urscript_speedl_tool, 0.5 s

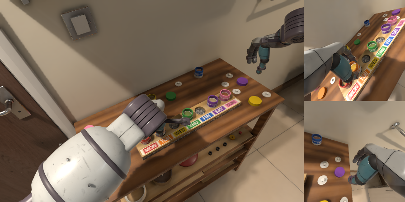R 407 511 655, 1 100 0, -3 0 100, 56, tips 21 19 154, 30 96 155, 6 96 155. L -32 546 377, 2 100 1, 3 1 -100, 33, tips 21 -32 152, 30 -87 154, 6 -85 153. Camera 609, -8 73 68, 99 11 0

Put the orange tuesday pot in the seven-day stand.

speedl(in_tool([0.000, 0.000, 0.000, 0.00, 0.00, 0.00]), a=5) # right
rq_move(134) # right
set_thumb([0.000, 0.000, 0.000]) # right
set_index([0.000, 0.000, 0.000]) # right
set_middle([0.000, 0.000, 0.000]) # right
speedl(in_tool([-0.001, 0.001, 0.024, 0.00, 0.00, 0.00]), a=5) # left
rq_move(216) # left
set_thumb([-0.002, 0.004, 0.002]) # left
set_index([-0.001, -0.003, 0.001]) # left
set_middle([0.000, -0.004, 0.001]) # left
